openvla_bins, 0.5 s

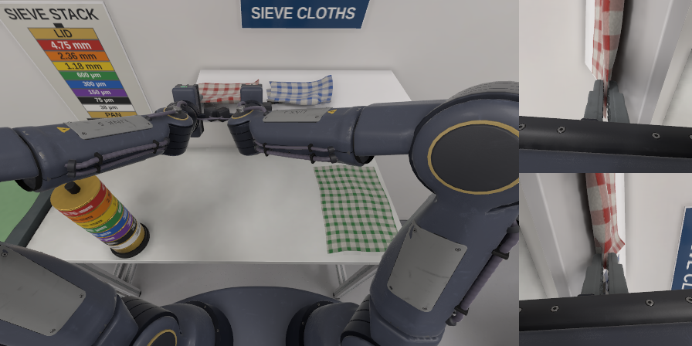R -17 -194 616, 0 -53 85, 0 -85 -53, 6. L -162 -192 616, 0 -52 85, 0 85 52, 5. Base. Head 0 52. Camera 748, 0 -61 -79

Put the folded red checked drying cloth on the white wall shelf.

128 131 127 128 128 128 16 128 130 128 129 128 128 16 128 128 128 128 128
